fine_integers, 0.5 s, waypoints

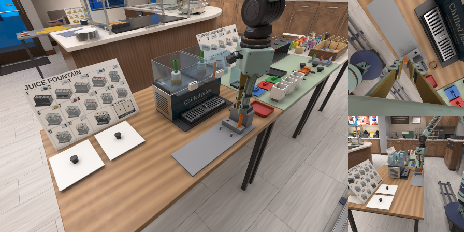R 559 -363 142, 0 0 -100, 44 -90 0, 22. Base. Camera 518 269 558, 39 -69 -61, -89 -45 -6
55880,-36277,14240,30603,7036,-7,2173,0,0,0

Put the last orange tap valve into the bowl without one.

55844,-36234,11580,30597,7030,5,2173,2,-2,0
